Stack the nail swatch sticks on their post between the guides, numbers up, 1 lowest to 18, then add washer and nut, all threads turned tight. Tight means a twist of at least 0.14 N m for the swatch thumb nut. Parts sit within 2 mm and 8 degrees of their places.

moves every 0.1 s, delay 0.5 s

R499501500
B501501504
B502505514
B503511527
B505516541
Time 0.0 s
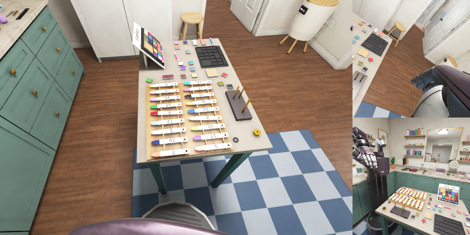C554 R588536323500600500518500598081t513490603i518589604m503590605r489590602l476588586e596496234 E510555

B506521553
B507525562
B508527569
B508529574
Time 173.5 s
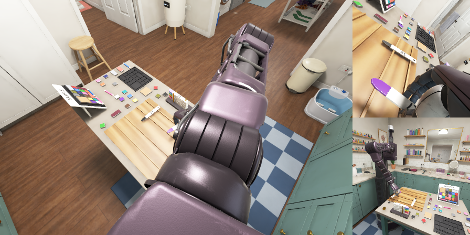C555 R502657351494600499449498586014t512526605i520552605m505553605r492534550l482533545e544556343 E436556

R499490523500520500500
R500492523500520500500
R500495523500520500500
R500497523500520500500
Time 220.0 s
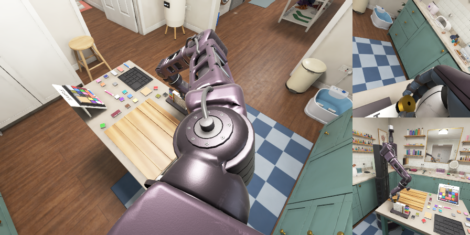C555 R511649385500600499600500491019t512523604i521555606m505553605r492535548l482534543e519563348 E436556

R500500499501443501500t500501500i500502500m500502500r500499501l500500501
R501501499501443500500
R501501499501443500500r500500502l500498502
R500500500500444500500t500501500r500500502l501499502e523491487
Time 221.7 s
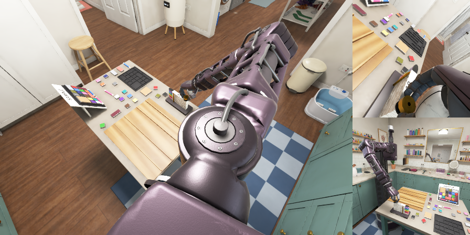C555 R511648385500600500432500573025t512520605i520558606m506558605r492534554l482533548e554553337 E436556

R500502500500539500500t502515496i499493498m499496498l501500498
R500503499500550500500r500500497
R500502499500555500500t504515497i499495499l501500498
R500502499500558499500t504513497m500497499r500500498
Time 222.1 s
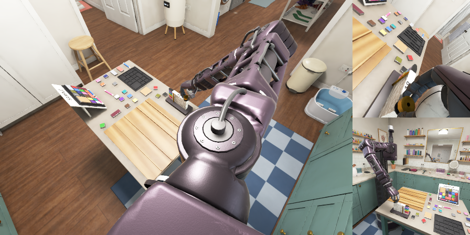C555 R511648385500600500434500575020t512521605i520554606m506554605r492534555l482533550e553552338 E436556

R500502500500557499500t505513497r500500498l500500498
R499502500500558499500i499494498r500500498l500500498
R499502500500558500500e467510512
R499502500500558500500r500500498l500500498
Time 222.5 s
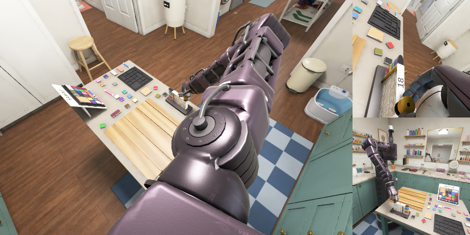C555 R511648386499600500477500597018t510522604i520553605m505553604r492534553l483533548e548551341 E436556

R499501501500558500500
R500501501500558499500
R500501501500558499500r499501499l500501499
R499501501500544500500e475509502
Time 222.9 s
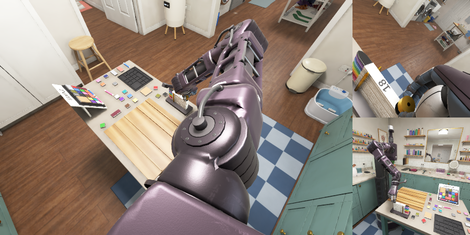C555 R512648386500600500555500584018t511523604i520553605m505553604r492534551l483533546e539556345 E436556

R499501501501522500500
R500501501501506500500
Ri499492498r500501499l500501499
R500501501
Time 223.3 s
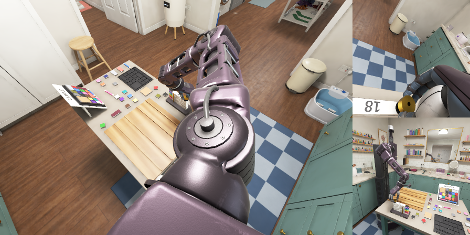C555 R512649385500600500599500517018t511523604i520554605m505553604r492533549l482533544e525560348 E436556

R500501501500499500500t503509498i499495499m500497499
R500501501500494500500t501502500i499498500m500499500l500499500
R501501501501485500500t500499500i500501500m500501500r500499501
R501501501501467501500t500497500i500503500m500503500l500499501
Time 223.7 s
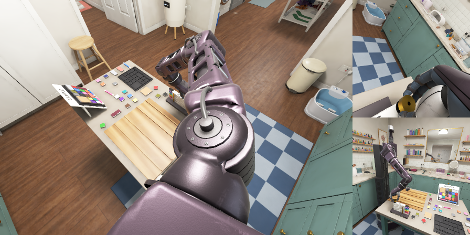C555 R511649385500600500598500478018t511523604i520554605m505554605r491534548l482534544e518563348 E436556

R501501501501452501500
R500501500500445500500
R500500499500443500500
R500500499500442500500
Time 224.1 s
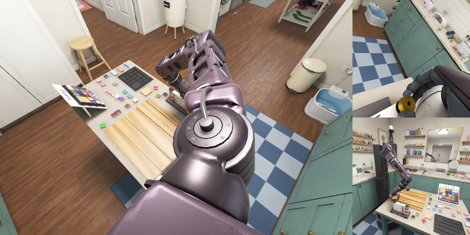C555 R511649385500600499598499481018t512523604i520555606m505554605r492535547l482535543e518563348 E436556

R500500499500443501500
R500500499501443501500r500500502l501500501
R501500500501443501500m500501500r500500503
R501501500500443500500r500499503l501499504
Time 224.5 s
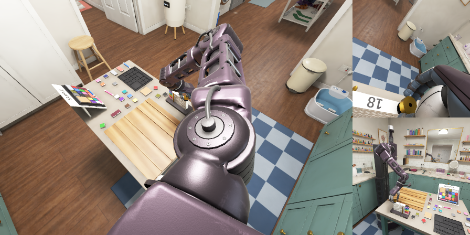C555 R511649385500600500588500548024t512520604i520557606m505557605r492534548l482534544e528559347 E436556

R501501500500444500500t501501500r500499502
R501500500501450501500r500500503
R501500500500457501500
R502501500500465500500l500500501
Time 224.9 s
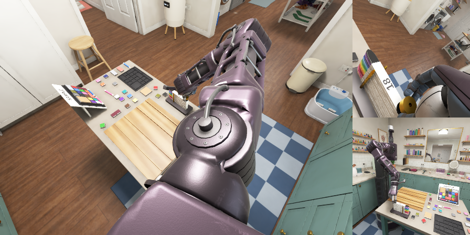C555 R511649385500600500525500597025t512520604i520558606m505557605r492534549l482534544e542554344 E436556

R502502500500480499500t499501500
hold
R501503500
Rr500500501l500500501
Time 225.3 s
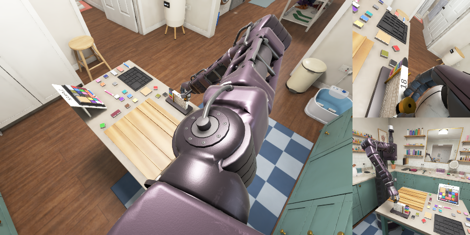C555 R511648385500600500452500587025t513520605i520558606m505558605r492533553l482533548e549551340 E436556

hold
Rt500503500i500496500m500499501r500500501l500500501
Rt500505500i500494500m500496501r500500501
R500502500500502501500t500505500i500493500
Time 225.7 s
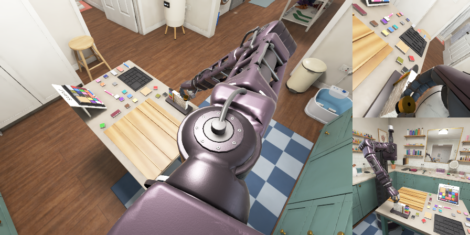C555 R511648385500600500431500573024t512520605i520558606m505558605r492534554l482533549e553553338 E436556

R500502499500505500500t501500500i499498500m500494500
R500502499500509500500t500500499i499499499m500494499
R500502500500521500500t501504499i499495499m500498499e495493504
R500502500501537501500t501509498i499493498m500497498r500500499
R501503499500548500500t502515497i499492498m500497498r500500498l501500498
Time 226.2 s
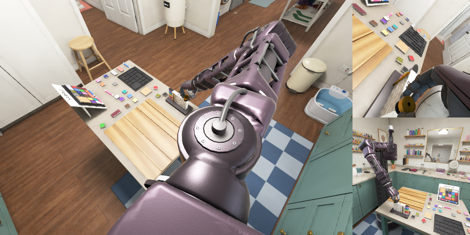C555 R511648385500600500432500573022t512522605i520555606m505557606r492534555l482533550e553553338 E436556

R500503498500553499500t503518496i499493498m500496498r500500497
R500502498499556499500t504517496
R500502499499558500500t505515496i499492497r500500498l501500498
R499502499500558500500r500500498
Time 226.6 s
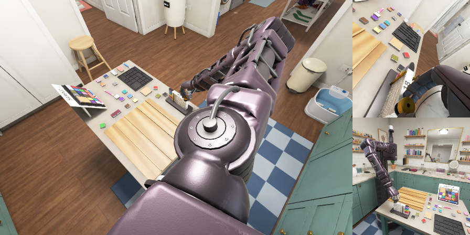C555 R511648385500600500444500583020t511520605i520553606m505552606r492534555l482533550e551551339 E436556

R499502499500558499500
R499502500500558499500r500500498l500500498
R499502500500558500500e466509508
R499502500500557500500
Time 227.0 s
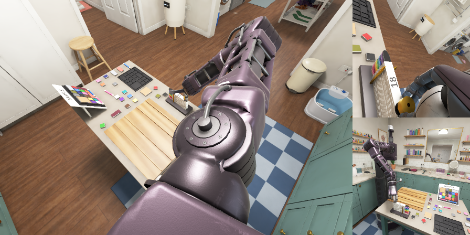C555 R511649386500600500503500600018t510522605i520552606m505552605r492534553l483533548e545553343 E436556

R499501501500557499500t505515497i498491498r500501498l500501498
R498501501500548500500
R498501501501527500500
hold
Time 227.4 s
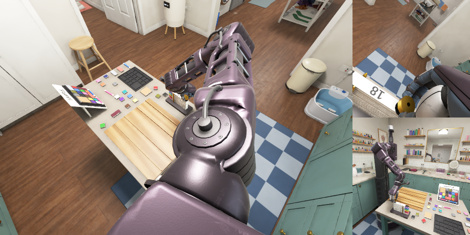C555 R512649385500600500582500558017t511522604i521552605m505552605r492533551l483533546e532558347 E436556

Rt506514496i498489496r499501499l500501499
hold
Rt505511497i498491497m500496499r500501499
R500502501501495500500t501504499i499497499m500498499r501500500
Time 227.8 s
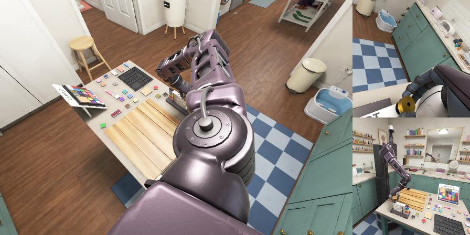C555 R512649385500600499599500485017t511523605i521553606m505553605r492534549l482534544e520563348 E436556

R500502501501487500500t500499500i500501500m500501500l500499501
R500502502500471500500t499497500i500503500m500503500r500499501
R500501502500454500500t499495500i500505500m500506500
R500500501500445501500t500496500
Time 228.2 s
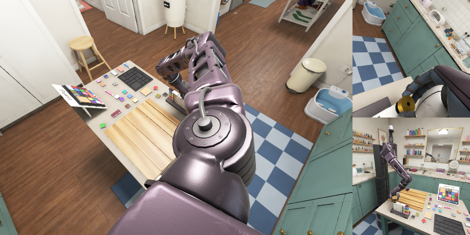C555 R511649385500600500597500478017t512523605i521553606m505553605r491535548l482534543e518564348 E436556

R500500499500443501500t500498500
R500500498501443501500t501501500i500502500m500500501r500500502l500500502
R500500499501444501500t501502500i499500500r500500505l500500503
R500500499500443500500m500499500
